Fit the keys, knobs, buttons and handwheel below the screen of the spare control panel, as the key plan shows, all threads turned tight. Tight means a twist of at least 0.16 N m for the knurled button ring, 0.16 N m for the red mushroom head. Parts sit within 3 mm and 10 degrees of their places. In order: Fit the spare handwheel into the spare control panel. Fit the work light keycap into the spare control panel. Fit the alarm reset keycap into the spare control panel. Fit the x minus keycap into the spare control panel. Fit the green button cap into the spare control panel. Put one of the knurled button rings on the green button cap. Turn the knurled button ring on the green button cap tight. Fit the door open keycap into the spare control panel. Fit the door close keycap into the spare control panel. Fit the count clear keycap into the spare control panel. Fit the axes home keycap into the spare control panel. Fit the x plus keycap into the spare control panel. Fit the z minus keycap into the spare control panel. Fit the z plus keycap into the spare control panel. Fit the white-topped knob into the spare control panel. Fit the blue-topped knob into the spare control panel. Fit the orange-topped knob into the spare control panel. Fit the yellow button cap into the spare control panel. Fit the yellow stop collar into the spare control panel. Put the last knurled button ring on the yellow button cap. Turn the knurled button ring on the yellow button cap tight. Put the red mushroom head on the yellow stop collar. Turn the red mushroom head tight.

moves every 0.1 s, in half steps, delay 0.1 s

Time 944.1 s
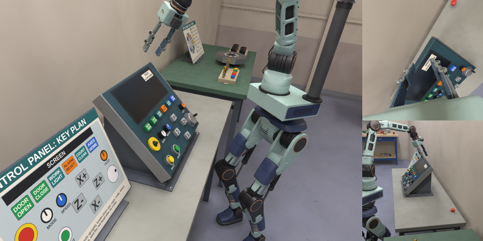C528 R477570538455588513578532554051e597500537

R461510615505480486500
R469528615505480486500
R475544615505480484500
R482556607505482486500
R490564604504482488500e447524532
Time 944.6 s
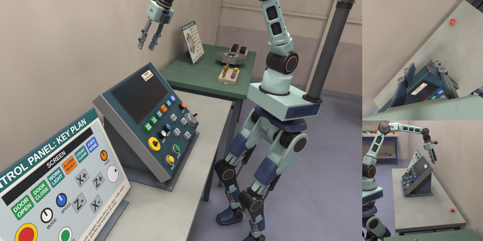C528 R468576569466594510570518569051e579504548

R496572600502482488500
R498578598502484488500
R500582594502486490500
R502584592500486490500
R504584588500486490500
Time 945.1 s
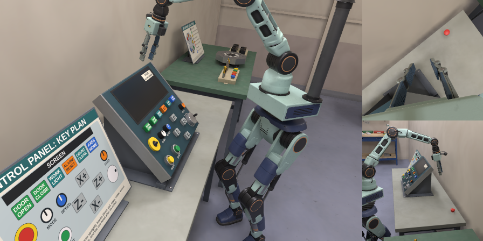C528 R467599598476597507559509580051e563513561

R504588590500486492500
R502586588500486492500
R502588590502488492500
R498588590500488494500
R496586588500488494500
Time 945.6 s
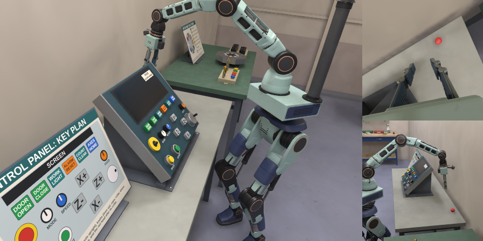C528 R467621620483598505550504586051e552524574

R496586590500488494500
R493584584500488494500
R493578576500488494500
R491568562500488494500
R492560542500492496500
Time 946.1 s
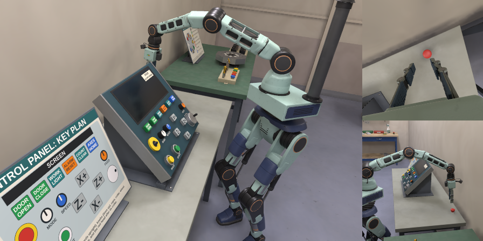C528 R465643643490599503540502592051e543546593

R493552518500496498500
R494536504
hold
hold
hold
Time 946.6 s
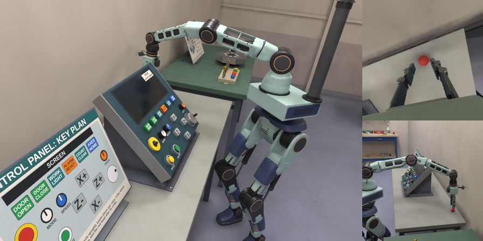C528 R464653647492600502537501593051e541559600

R500500500
hold
hold
R500508502
R500518504502500500500
R500528504
